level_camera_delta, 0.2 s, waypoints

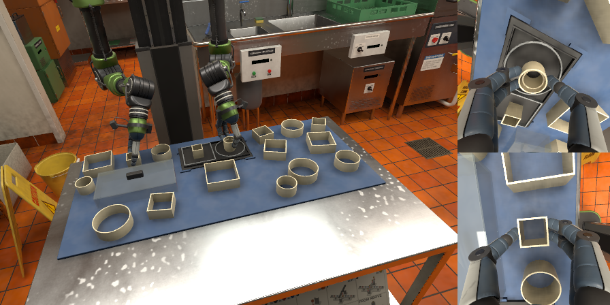R -367 587 800, -33 94 -9, -27 0 96, 41, tips 0 -30 146, 12 28 147, -12 29 147. L -30 573 851, 1 100 1, 55 0 -83, 37, tips 0 27 146, 12 -27 147, -12 -27 147. Base. Camera 626, -3 59 80, 100 6 0

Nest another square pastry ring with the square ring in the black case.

R500500500500500500484t500506498i500496498m500495498 L500507500499500500485t500494499i500504499m500504499 B500500500
